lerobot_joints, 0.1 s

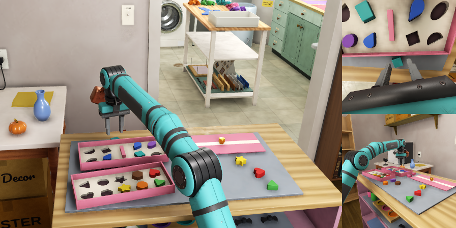R joints -30 37 48 0 95 6, 874 469 77, 0 0 -100, -41 91 0, 42. Base. Camera -559 338 852, 90 -5 -44, -4 -100 4
{"j1.pos": -30.0, "j2.pos": 36.8, "j3.pos": 47.6, "j4.pos": -0.1, "j5.pos": 95.3, "j6.pos": 6.0, "grip.pos": 39, "forward.pos": 0.0, "left.pos": 0.0, "turn_left.pos": 0.0}

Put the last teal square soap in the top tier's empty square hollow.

{"j1.pos": -29.4, "j2.pos": 38.4, "j3.pos": 46.6, "j4.pos": -0.2, "j5.pos": 94.8, "j6.pos": -0.9, "grip.pos": 39, "forward.pos": -0.2, "left.pos": -0.1, "turn_left.pos": 0.0}
